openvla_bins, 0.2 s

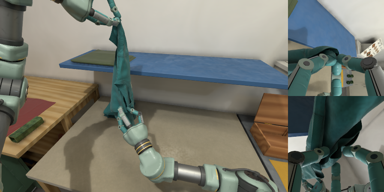R -84 62 558, -50 -71 49, -85 28 -45, 29, tips 0 -22 146, 20 11 146, -20 11 146. L -87 -238 421, 69 4 72, 31 -92 -25, 0, tips 0 10 144, 5 -5 142, -5 -2 141. Base. Head 14 32. Camera 619, 0 -85 -53

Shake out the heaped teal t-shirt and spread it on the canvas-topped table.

128 128 128 128 128 128 41 128 130 128 126 126 128 130 127 128 128 128 128 128 128 128 25 128 128 128 128 128 128 128 128 128 128 128 128 128 128
